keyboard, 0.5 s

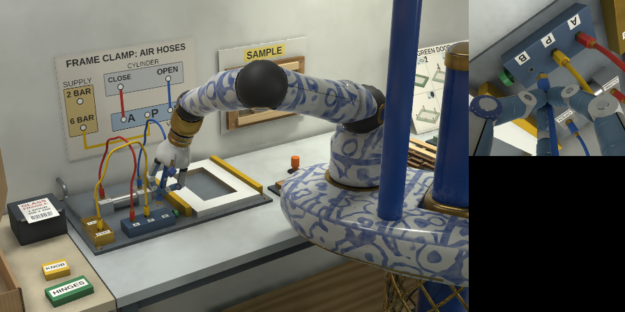R -201 675 1418, -36 92 15, -80 -39 45, 4, tips 0 -9 144, 9 3 145, -10 4 145. Base. Camera 1587, -1 38 92, 100 2 0

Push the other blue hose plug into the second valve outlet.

> a3 f8 s1 i8 l10 x4
